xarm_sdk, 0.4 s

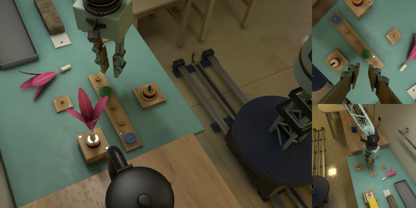R 779 -244 98, -7 -4 -100, 65 -76 -2, 30. Base. Camera 1017 366 829, -33 -48 -81, -88 46 8
arm.set_servo_cartesian([778.6, -244.4, 98.0, -178.9, 4.5, 40.5])
arm.set_gripper_position(146)
base.move(0.0, 0.0, 0.0)

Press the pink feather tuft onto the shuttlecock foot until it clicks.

arm.set_servo_cartesian([854.3, -314.9, 93.6, -180.0, 9.8, 25.4])
base.move(0.1, 0.2, 0.0)
